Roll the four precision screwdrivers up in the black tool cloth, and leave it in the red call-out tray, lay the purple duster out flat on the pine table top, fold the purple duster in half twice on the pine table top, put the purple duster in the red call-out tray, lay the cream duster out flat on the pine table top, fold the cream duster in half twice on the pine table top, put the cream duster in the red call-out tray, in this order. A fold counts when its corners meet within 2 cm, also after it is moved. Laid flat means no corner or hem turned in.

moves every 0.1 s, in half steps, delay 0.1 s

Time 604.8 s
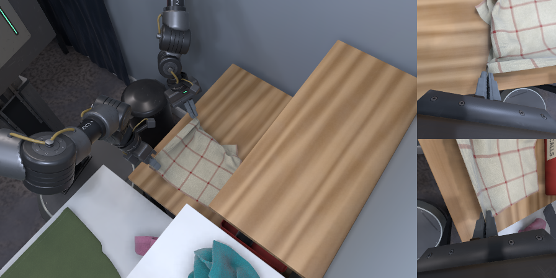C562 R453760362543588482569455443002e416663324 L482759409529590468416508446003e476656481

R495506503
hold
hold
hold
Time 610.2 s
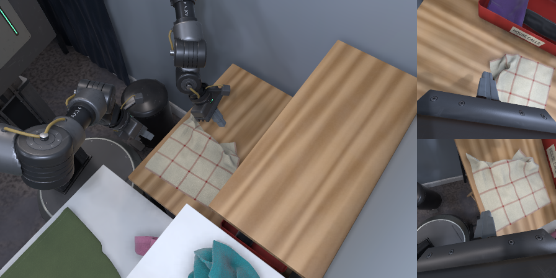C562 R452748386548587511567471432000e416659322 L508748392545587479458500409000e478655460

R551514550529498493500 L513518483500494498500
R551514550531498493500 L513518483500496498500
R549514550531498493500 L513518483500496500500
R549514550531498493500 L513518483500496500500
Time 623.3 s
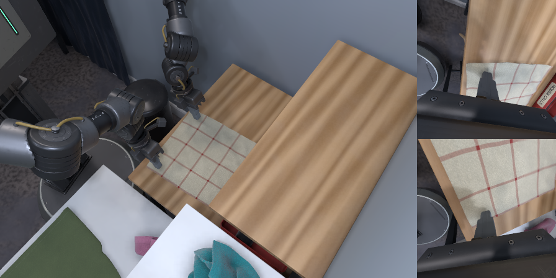C562 R454764364527594479574466442000e417664332 L485764410527594479574466442000e470674483

R493510504 L493510502
R486504507 L491502504
R481502510 L486502507
R479502511 L486502507
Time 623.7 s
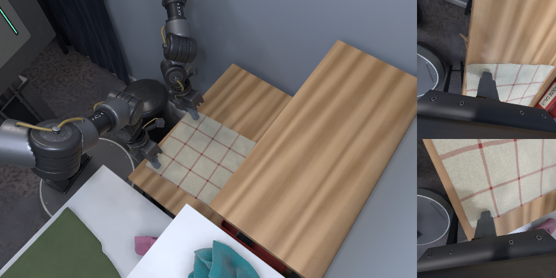C562 R452765365527594479574466442000e416665333 L484765411527594479574466442000e469675483

R479502511 L486502507
R481502510 L488502507
R481502510 L488502507
R481502510 L488502507
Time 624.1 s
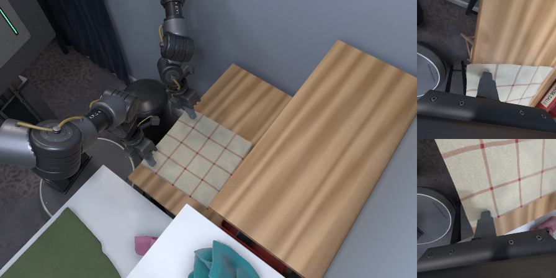C562 R448765368527594479574465442000e416666333 L481765412527594479574466442000e469676485

R479502509 L486502507
R481502510 L486502507e500496506
R486502507
hold
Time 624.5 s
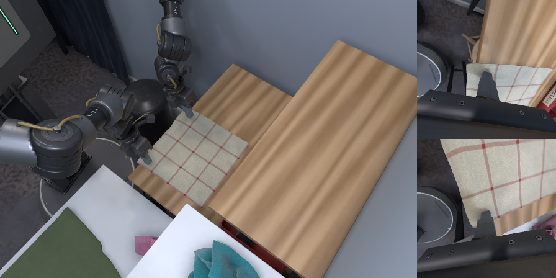C562 R444765369527594479574466442000e416667334 L479765414527594479574466442000e468675486

hold
hold
R497502503 L499502504
R495500505501502502500 L499500504
R495486505 L499486504
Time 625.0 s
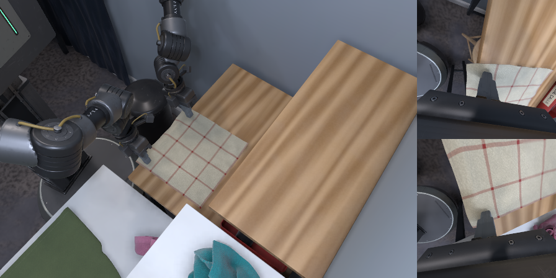C562 R444765370527594479574466442000e416667334 L479765414527594479574466442000e468675486

R495470503500500498509 L498470501498500500510
R493472502501496488500 L495472503493500494509
R487484503501492480517 L490484508491500487517
R483494504502488476500 L485494511489500485500
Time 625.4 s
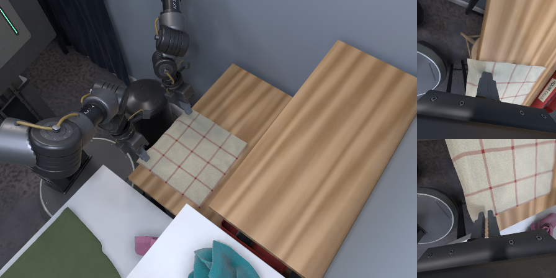C562 R442761371534592480573461443017e417665333 L478761415530592476573461443008e467674491

R484496504502488474508 L485494511487500484517
R484496504502490474500 L483496508487500484500
R484496506502490474508 L485496511487500484508
R482496506502488474500 L483496508487500484500
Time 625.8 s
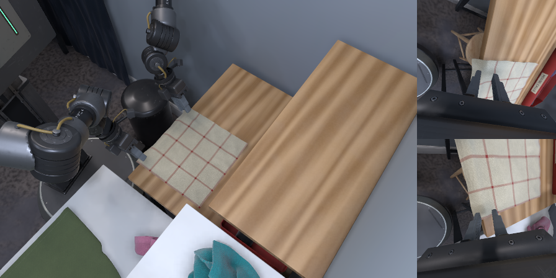C562 R439760372551585485569449448033e416667332 L474760417540586468568449447033e462677500

R482496506502488474509 L485494511485500484509
R484494506502488474500 L483494508485500484500
R484496506501490473508e489544512 L485494511487500484508
R484496506501490473500e493536535 L485494509487500484500
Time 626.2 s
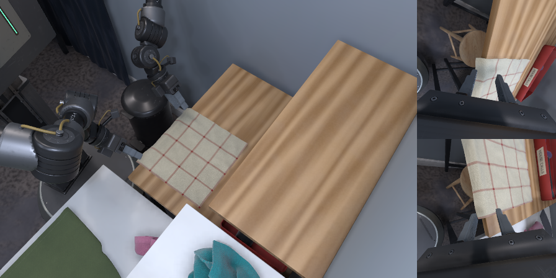C562 R435759373567574491562438453050e414672333 L471759419549578461562438452050e454681509

R486500507502488476500e508496582 L489494512487500484500
R495498503502492484500e512474582 L495494511
L500496506
L502500499499498498500
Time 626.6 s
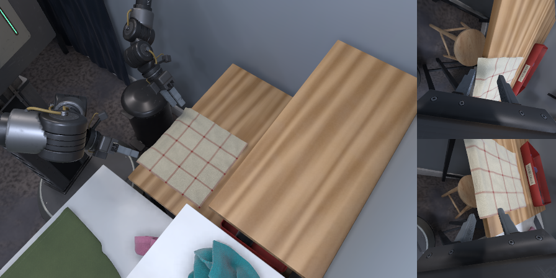C562 R434758374576565496557431455050e415671345 L470758421554572457557431456050e449684513

R501502496500500500500
hold
L500498500
hold
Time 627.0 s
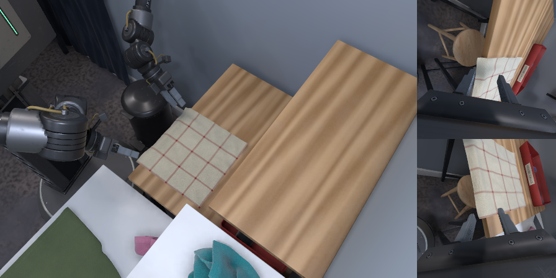C562 R434758373576565497557431455050e415671345 L470758420555572457557431456050e449685512

R500502502 L500502500
R502510500e494510492 L505514495500502500500
R508520500499502498500e498516485 L513526491
R515528500e496510484 L517532490
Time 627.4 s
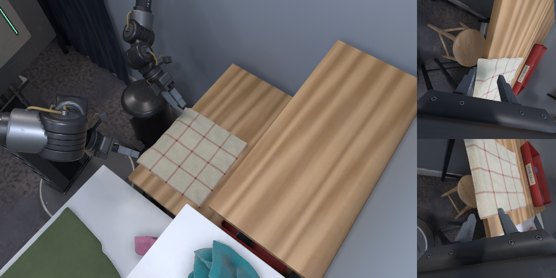C562 R434760374576565496557431455050e415673344 L471761420554572457557431456050e449686511

R516528500e500498492 L517532490
R515522500e505488497 L513524491
R515512498e506482501 L513514491
R517506496e507480498 L513508491
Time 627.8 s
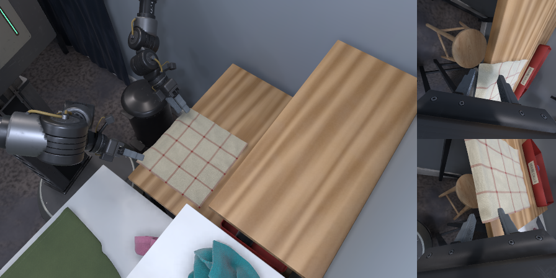C562 R438765374576564495556430455050e415672343 L474766418554572457557431456050e450688508

R516506496500500500496e504488491 L511508490500500498496
R509500498e500498484 L506500493
R501494502500500500494e497506479 L498494500500500500494
R495490503e496510476 L497490503500500500496
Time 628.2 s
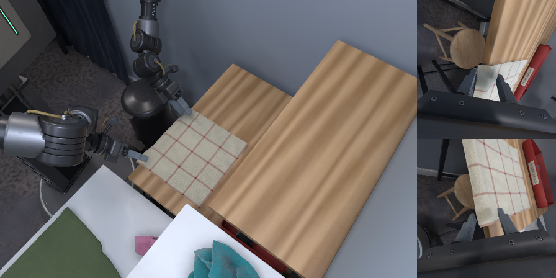C562 R440765373576564495556430455044e415671341 L475766417555572457556430456044e451689507

R496490501e498508477 L495490503
R498492501e500504485
Re500502494
hold
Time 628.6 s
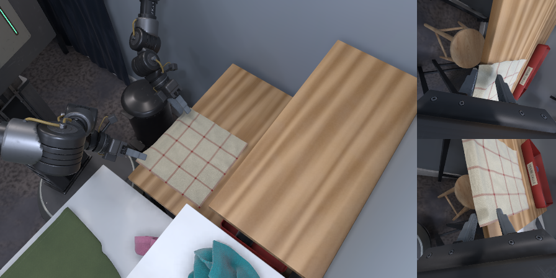C562 R440764374576564495556430455044e415672337 L475765417555572457556430456042e451688508

R500500502500500500494 L500498500500500500494
R498500501e500504494
R498500501500500500494e497506489 L500498502500500500495
R498500500500500500494e498504491
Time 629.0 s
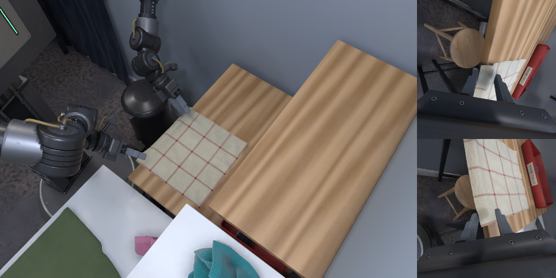C562 R439764374576565495556430456035e414673336 L475765417555572457556430456031e451688508

R500500500500500500496e499502496
R500500500 L498502500
hold
hold
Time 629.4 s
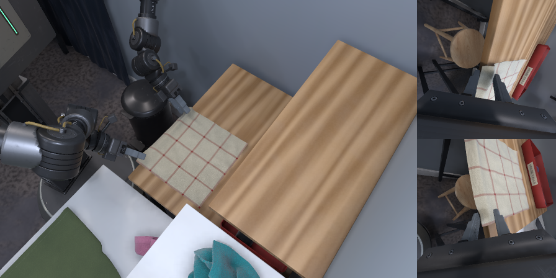C562 R439764374576565495556430456031e414673335 L475765417555572457556430456031e451688508

hold
R500500500500500500494 L500498500500500500494
Re498504493
R500500500500500500495
L500500500500500500494
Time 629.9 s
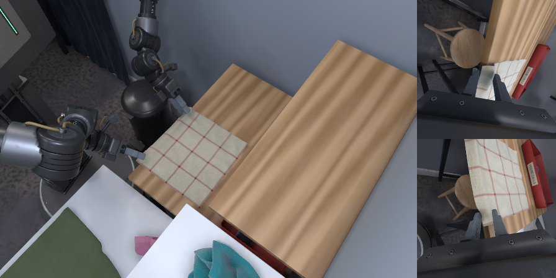C562 R439764374576565495556430456021e414674334 L475765417555572457556430456025e451688508

L498500500500500500494
hold
hold
L500500500
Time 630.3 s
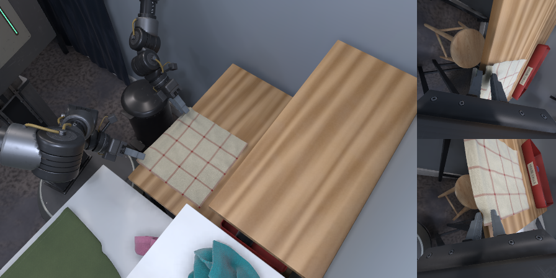C562 R439764374576565495556430456020e414674334 L474765417555572457556430456019e451688508

R498500500500500500494 L500502500502500500494
R498502500e498504493
R500504500500500500497e498504491 L500504500500500500497
R500502500
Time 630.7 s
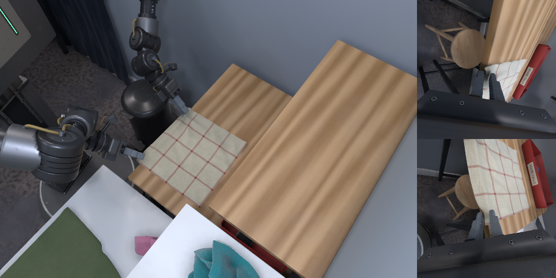C562 R439764374576565495556430456012e413674333 L475765417555572457556431455010e451688508

hold
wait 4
R500500500500500500496 L500500500500500500497
hold
hold
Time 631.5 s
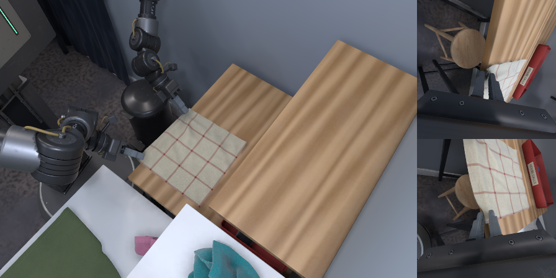C562 R439764374576565495556430456006e413675333 L474765417555572457556430456009e450688508

R500500500500500500497 L500500500500500500497
L500500500500500500497
hold
hold
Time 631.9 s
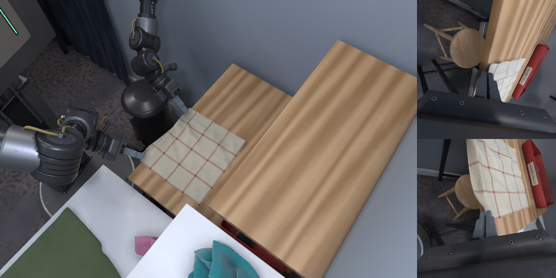C562 R439764374576565495556430456002e413675333 L475765417555571457556430456002e450688508

R500500500500500500497
hold
L498504500502500500504
R500500500500500500504
hold
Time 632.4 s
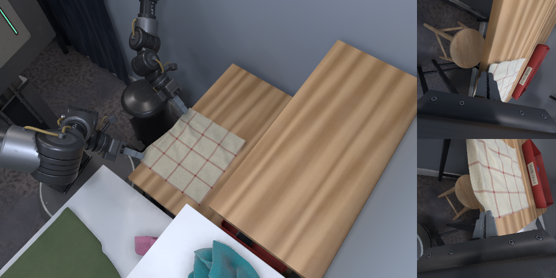C562 R439764374576564495556430456002e413675333 L475765417555571457556430456003e450688508

hold
hold
hold
L498504501501500502512
L498504501501500502523
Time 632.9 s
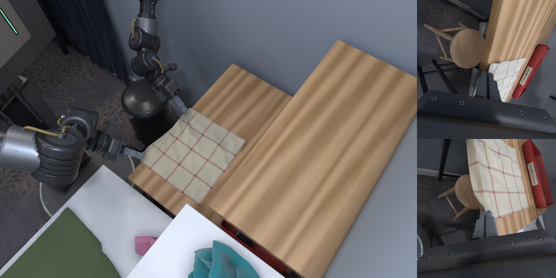C562 R439764374576564495556430456002e413675333 L474765417555572457556430455015e450688508

hold
L500500500500500502510
L498496501
L495494503500500500510
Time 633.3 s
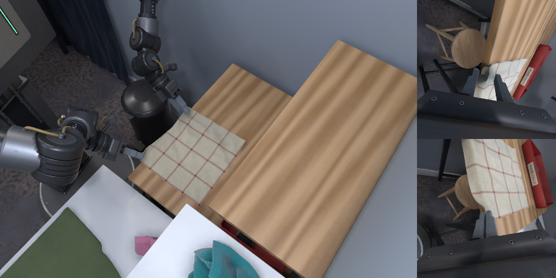C562 R439764374576564495556430456002e413675333 L474765418554572457557431456036e451688508

L493494504
L493494504500500500510
L495494505
L495494505
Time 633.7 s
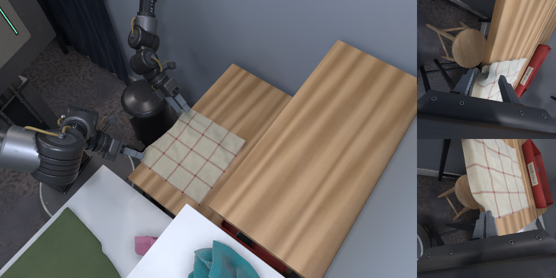C562 R439764374576564495556430456002e413675333 L473764418554572457557431456056e450687509

Le504494499
hold
hold
hold
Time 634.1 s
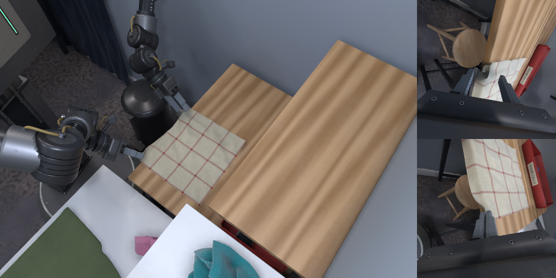C562 R439764374576564495556430456002e413675333 L472764419554572457557431456056e451686509

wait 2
L507490496500500500494
L512480493
L517474492500500498500
L515476491
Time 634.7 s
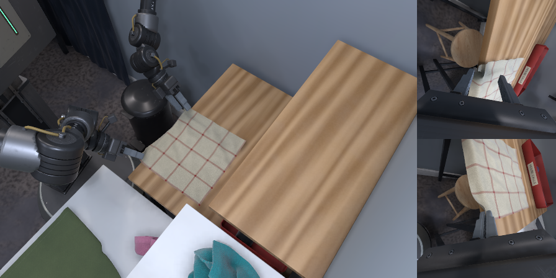C562 R439764374576564495556430456002e413675333 L475760418554572457557431456050e452684509

L517490490500500498494
L519504488
L520514486500500500494
L518514486
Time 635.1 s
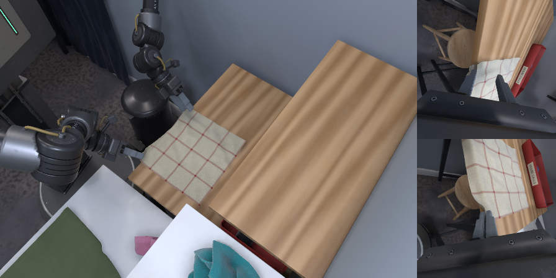C562 R439764374576564495556430456002e413675333 L478760416555572457556430455038e453684508

L511516490500500500494
L503516497
L500518500502500500494
L500524500
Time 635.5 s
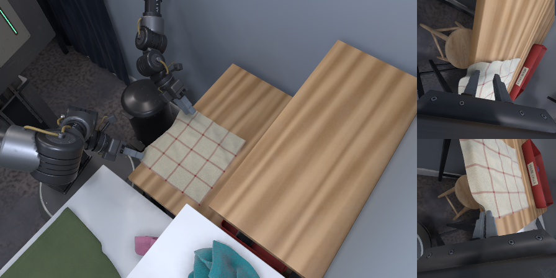C562 R439764374576564495556430456002e413675333 L480762414555572457556430456024e454685505

L507520496501500502494
L515520491
L520516486500500500494
L520514486
